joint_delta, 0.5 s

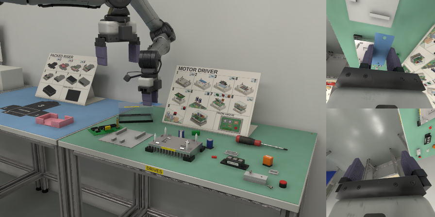R joints 69 24 -84 94 -109 89 -110, 514 -60 1233, 0 0 -100, 0 100 0, 94. L joints 5 44 -51 114 28 -81 73, 291 233 1014, 3 1 -100, -33 95 0, 35. Torso joints 690. Base. Camera 1273 -552 1349, -72 63 -28, 65 76 1

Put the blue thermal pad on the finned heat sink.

L606424513307571519387495 B500500500
